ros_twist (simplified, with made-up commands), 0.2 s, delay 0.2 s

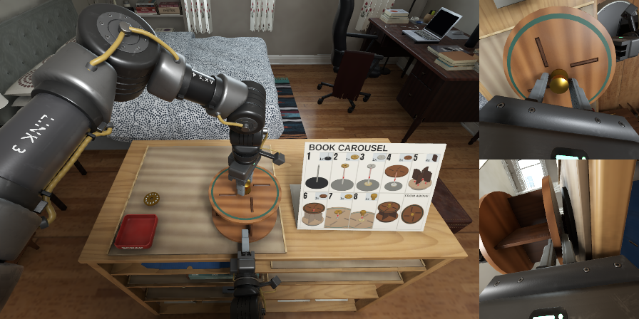R 458 37 43, 99 14 0, 0 0 -100, 12. L 544 49 187, 0 0 -100, -95 32 0, 42. Camera 130 11 735, 68 9 -73, 13 -99 0

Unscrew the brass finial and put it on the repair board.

right_twist: {linear: {x: 0.000, y: 0.000, z: 0.000}, angular: {x: 0.00, y: 0.00, z: 0.00}}
right_gripper: {position: 0.000}
left_twist: {linear: {x: 0.002, y: 0.000, z: -0.001}, angular: {x: 0.00, y: 0.00, z: -0.13}}
left_gripper: {position: 0.005}
